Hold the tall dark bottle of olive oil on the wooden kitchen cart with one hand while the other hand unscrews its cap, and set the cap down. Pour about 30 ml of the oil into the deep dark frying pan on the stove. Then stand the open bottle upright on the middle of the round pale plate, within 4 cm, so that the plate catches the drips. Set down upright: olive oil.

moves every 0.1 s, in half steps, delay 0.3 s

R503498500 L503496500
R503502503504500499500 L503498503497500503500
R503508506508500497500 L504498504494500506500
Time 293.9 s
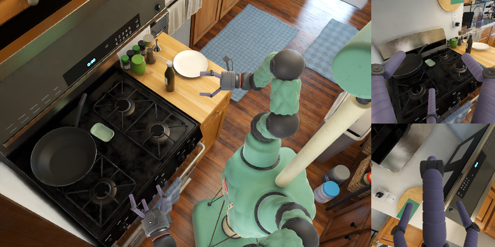C561 R520762455400507504494468405102e582681411 L468771335459507591585466541102e546698270

R503516511518498495500 L504498510489502514500
R502524518525498494500 L504498513485502521500
R502534524534498491500 L506498517478504529500
R502540530539498488500 L506496520474504533500
R502546533544498487500 L507496521469506537500
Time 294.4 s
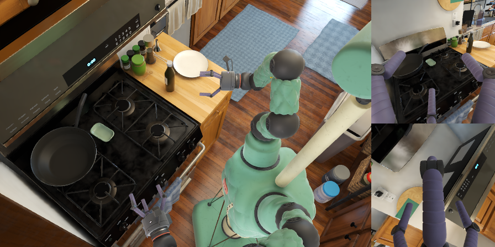C561 R520764455400509504494474404102e582682413 L468772335459508591586471542102e546697271

R502548533546496487500 L507496524469508537500
R502550533549496487500 L509498525469508540500
R502552533549496487500 L507498524469508540500
R502550535549498487500 L507496524469510540500
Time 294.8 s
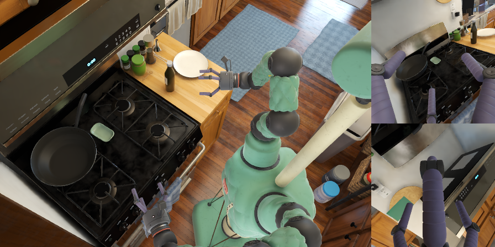C561 R520770459401513505494492401102e582684417 L469771338459513590590489542102e548696272

R502550535548498485500 L507496521468510539500
R503550534548498485500 L509496522468510539500
R502550533548498485500 L509496522468512539500
R503550534549498487500 L509496522469512537500
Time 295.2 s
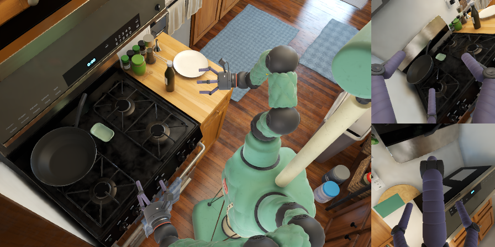C561 R520779465402519507497522402102e582690423 L470772342460520589591519537102e550693275

R502548535549498487500 L507494524469514537500
R502550535548498485500 L507496524469514537500
R501548534548498485500 L507496524469516537500
R502550533548498485500 L507496521469516537500
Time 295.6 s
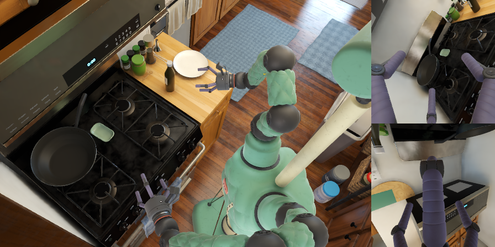C561 R520786470403524511501544410102e581693426 L470771346460526588587540527102e552691277

R502548533551498485500 L507494521471516539500
R503548534551496485500 L507494521471518539500
R503548534549496487500 L509496522469518537500
R503548534548498485500 L509494522469518537500
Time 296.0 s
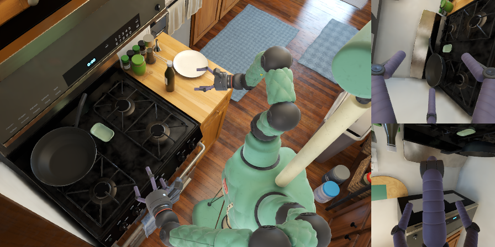C561 R520795476405527516506565425102e581698430 L471771350461533586579561512102e554689280

R503550534548498485500 L507494521469518537500
R502548533549498487500e493538533 L507494521471520536500
R501548534549498487500e491538547 L507494521471522536500
R498550534549498487500e487538551 L507494521471522536500
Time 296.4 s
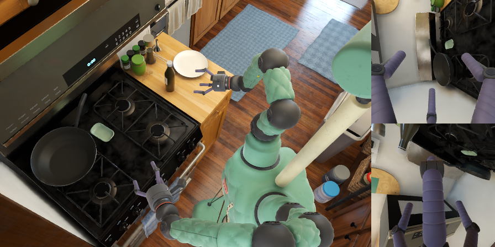C561 R520803481407530522513582445102e580705433 L472771353462539584565576494102e556688282

R496550535549498487500e488542553 L509496522472522534500
R495552534548498485500e487544551 L509496522471524533500
R492552534549498487500e485548550 L509496522471524533500
R486554534551498485500e482554547 L507494521471526533500
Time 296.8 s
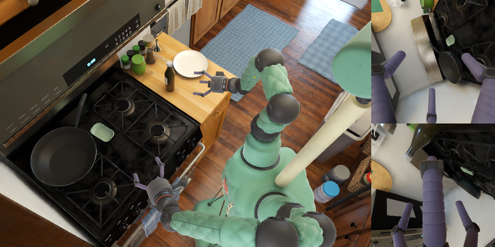C561 R519811487409530528521593469102e579711440 L473770357463545581547585475102e558686285

R481556534551498485500e479562544 L507494521472526534500
R474558536548498485500e475566548 L507492521472526534500
R468560536548498485500 L507494521472526534500
R462560533546498487500 L507494521472526532500
